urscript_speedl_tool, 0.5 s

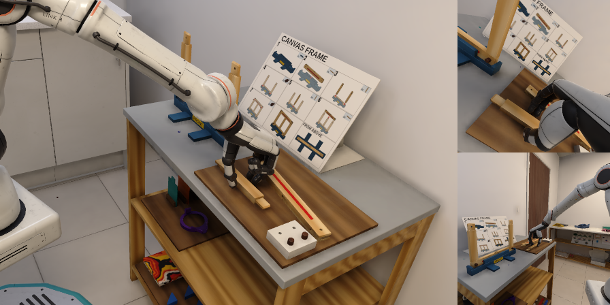R 104 634 909, 0 100 0, 84 0 54, 38, tips 21 37 177, 33 96 178, 9 96 178, -14 57 94, -30 56 85. Base. Camera 671, 5 52 85, 99 -10 0

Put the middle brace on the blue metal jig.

speedl(in_tool([-0.001, -0.001, 0.009, 0.00, 0.00, 0.00]), a=5)
rq_move(198)
set_thumb([0.000, 0.012, 0.000])
set_index([0.000, -0.012, 0.000])
set_middle([0.000, -0.012, -0.001])
set_ring([0.000, 0.000, 0.000])
set_little([0.000, 0.000, 0.000])
set_base([0.000, 0.000, 0.000])
